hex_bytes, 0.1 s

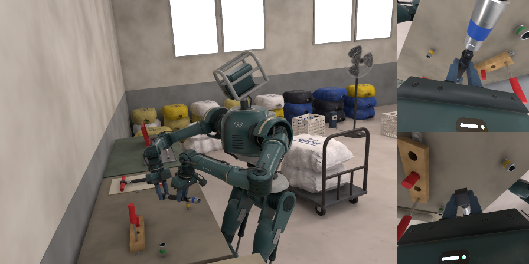R -215 615 1226, 16 96 -22, 71 4 70, 26. L -125 584 1137, -25 94 24, -70 0 -72, 20. Base. Camera 747, -2 25 97, 100 9 0

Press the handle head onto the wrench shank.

814809805800800800FFF800800800800800800FFA800800800
